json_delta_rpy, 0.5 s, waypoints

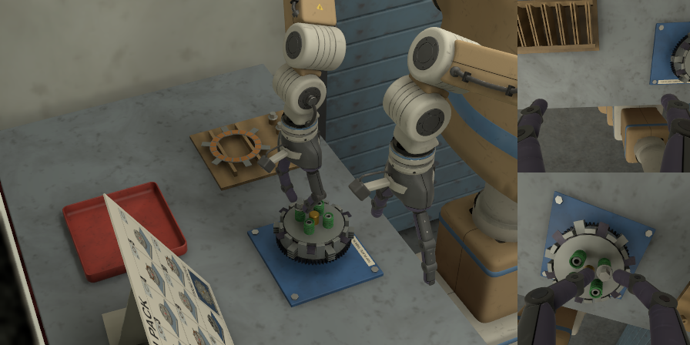R 385 -95 126, -1 1 -100, 29 -96 -1, 20, tips 0 -19 146, 0 18 147. L 347 171 249, 0 0 -100, 0 -100 0, 126, tips 0 75 146, 0 -74 147. Base. Camera 862 920 1128, -28 -71 -64, -92 39 -3

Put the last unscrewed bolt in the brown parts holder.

{"right": {"position": {"x": -0.3, "y": -0.5, "z": -1.1}, "rotation": {"roll": -0.8, "pitch": 0.0, "yaw": -67.8}, "thumb": {"thumb_x": 0.0, "thumb_y": -0.2, "thumb_z": -0.6}, "index": {"index_x": 0.0, "index_y": -0.1, "index_z": 0.0}}, "left": {"position": {"x": -0.1, "y": -0.4, "z": 0.0}, "rotation": {"roll": 0.0, "pitch": -0.1, "yaw": 0.0}}, "base": {"forward": 0.6, "left": -0.1, "turn_left": -0.1}}
